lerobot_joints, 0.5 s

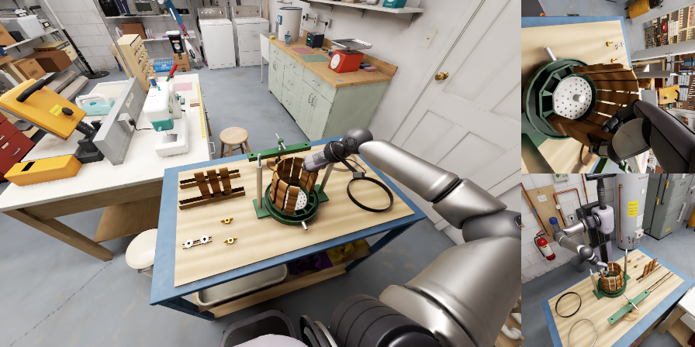R joints 120 82 61 102 -72 -57 -79, 499 -319 1043, 45 -26 -85, 15 96 -22, 6, tips 13 18 106, 17 36 98, 4 37 96, -8 34 56. Torso joints 826. Base. Head -16 47. Camera 126 -24 1499, 65 -18 -73, -27 -96 0
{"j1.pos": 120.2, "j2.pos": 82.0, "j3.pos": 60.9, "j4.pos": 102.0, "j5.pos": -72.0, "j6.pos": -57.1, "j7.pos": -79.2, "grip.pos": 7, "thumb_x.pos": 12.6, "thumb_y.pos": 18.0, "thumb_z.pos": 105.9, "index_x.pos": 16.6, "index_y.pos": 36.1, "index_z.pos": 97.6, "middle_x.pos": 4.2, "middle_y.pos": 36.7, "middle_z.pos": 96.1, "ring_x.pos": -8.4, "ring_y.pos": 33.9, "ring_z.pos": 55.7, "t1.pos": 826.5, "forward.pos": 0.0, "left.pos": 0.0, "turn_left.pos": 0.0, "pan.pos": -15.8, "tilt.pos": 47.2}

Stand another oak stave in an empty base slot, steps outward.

{"j1.pos": 120.2, "j2.pos": 82.0, "j3.pos": 60.8, "j4.pos": 101.8, "j5.pos": -71.9, "j6.pos": -57.3, "j7.pos": -79.4, "grip.pos": 0, "thumb_x.pos": 15.4, "thumb_y.pos": 33.3, "thumb_z.pos": 101.6, "index_x.pos": 16.3, "index_y.pos": 32.8, "index_z.pos": 95.8, "middle_x.pos": 4.2, "middle_y.pos": 33.4, "middle_z.pos": 93.9, "ring_x.pos": -8.4, "ring_y.pos": 34.6, "ring_z.pos": 55.4, "t1.pos": 826.3, "forward.pos": 0.1, "left.pos": 0.2, "turn_left.pos": 0.0, "pan.pos": -15.8, "tilt.pos": 47.2}
